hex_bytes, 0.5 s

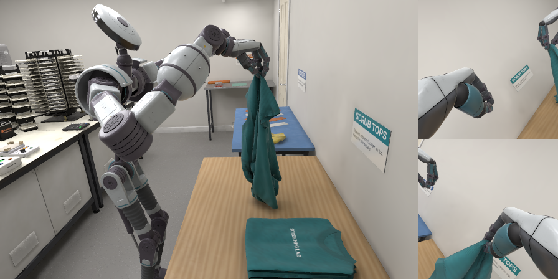R 192 140 1111, 49 86 18, 81 -52 29, 0, tips 21 49 154, 31 65 156, 4 59 153. L 232 139 1493, 44 86 -28, -72 52 46, 0, tips 20 -51 153, 31 -65 155, 6 -64 154. Base. Camera 763, -2 35 94, 100 7 0

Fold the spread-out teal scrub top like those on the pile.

7CF9286697647ED81EFEC8008008008008008008008008007D06D56668AF7EE7DFFFF7FA7EC7F07F580E7F77F2807804800800800
